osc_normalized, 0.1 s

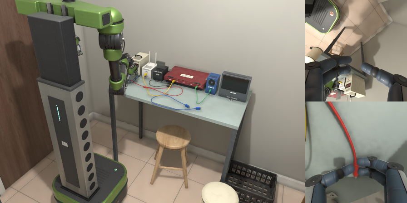R 554 -61 1, 2 5 -100, -88 47 0, 3, tips 0 -11 127, 12 10 129, -12 9 130. L 441 341 200, 19 -24 -95, 78 62 0, 18, tips 0 18 129, 12 -17 130, -12 -17 130. Base. Camera -1054 -1040 1003, 76 37 -53, 45 -89 2

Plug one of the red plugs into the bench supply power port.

[0.006, -0.001, 0.033, 0.000, 0.000, 0.000, 1.00, 0.000, 0.000, 0.000, 0.000, 0.000, 0.000, 0.000, 0.000, 0.000, 0.000, 0.000, 0.000, 0.000, 0.000, 0.000, 0.72, 0.000, 0.000, 0.000, 0.000, 0.000, 0.000, 0.000, 0.000, 0.000, 0.000, 0.000, 0.000]
